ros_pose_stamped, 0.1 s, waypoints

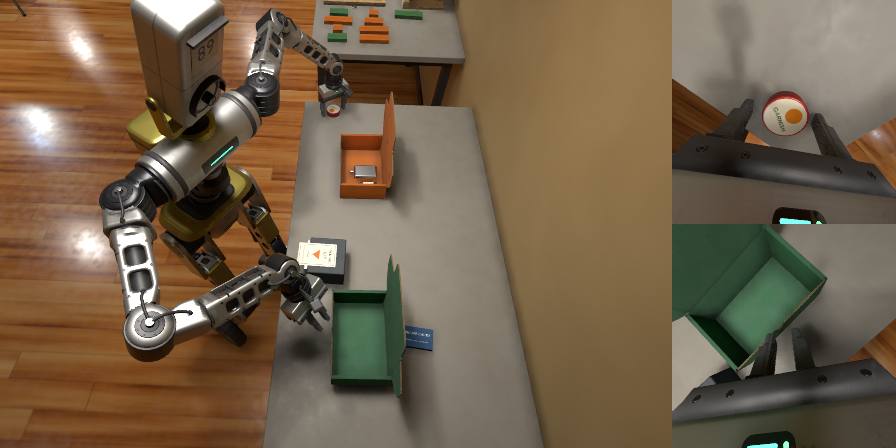R 485 -121 138, 50 0 -87, 0 -100 0, 22. L -18 658 15, 0 0 -100, -44 -90 0, 82. Base. Camera 694 -381 1117, -30 45 -84, 82 57 1
right_pose: {position: {x: 0.4853, y: -0.1205, z: 0.1380}, orientation: {x: -0.966, y: -0.001, z: -0.259, w: 0.000}}
right_gripper: {position: 0.0222}
left_pose: {position: {x: -0.0178, y: 0.6578, z: 0.0150}, orientation: {x: 0.975, y: -0.224, z: 0.000, w: 0.000}}
left_gripper: {position: 0.0816}
base: {forward: 0.0000, left: 0.0000, turn_left: 0.000}

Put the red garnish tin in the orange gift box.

right_pose: {position: {x: 0.4854, y: -0.1197, z: 0.1376}, orientation: {x: -0.966, y: 0.000, z: -0.257, w: -0.001}}
left_pose: {position: {x: -0.0179, y: 0.6577, z: 0.0153}, orientation: {x: 0.975, y: -0.224, z: 0.001, w: 0.001}}
left_gripper: {position: 0.0766}
